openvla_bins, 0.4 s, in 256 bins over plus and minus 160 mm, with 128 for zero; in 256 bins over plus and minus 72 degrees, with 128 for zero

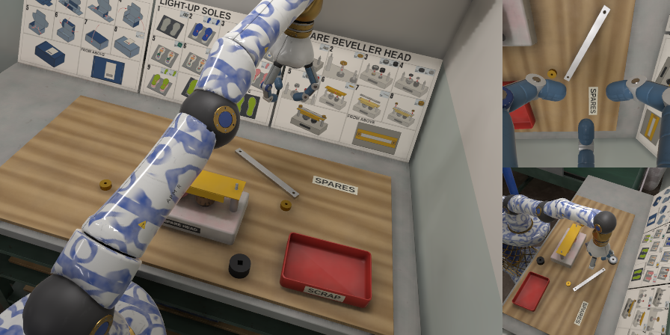R 70 -160 883, -13 72 68, 70 -41 58, 45, tips 0 -31 134, 26 15 134, -26 15 134. Base. Camera 721, 13 -73 -67

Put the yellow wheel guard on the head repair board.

128 128 128 128 128 128 253 128 94 134 157 145 134 99 145 134 128 128 128
